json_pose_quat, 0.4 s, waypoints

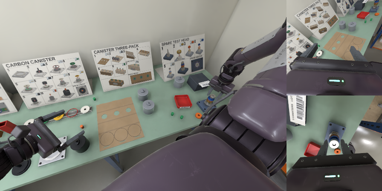R 211 -675 110, 1 0 -100, -100 -7 -1, 42. L 456 49 238, 37 -81 -45, -91 -22 -34, 110. Base. Camera 115 -50 653, 51 -40 -76, -61 -79 0
{"right": {"position": [0.211, -0.675, 0.110], "rotation": [0.003, -0.730, 0.684, -0.002], "gripper": 0.042}, "left": {"position": [0.456, 0.049, 0.238], "rotation": [0.193, 0.613, -0.592, 0.486], "gripper": 0.110}, "base": [0.000, 0.000, 0.000]}

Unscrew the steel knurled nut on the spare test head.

{"right": {"rotation": [0.001, -0.364, 0.931, 0.000]}, "left": {"position": [0.456, 0.048, 0.238], "rotation": [0.193, 0.613, -0.592, 0.487]}}
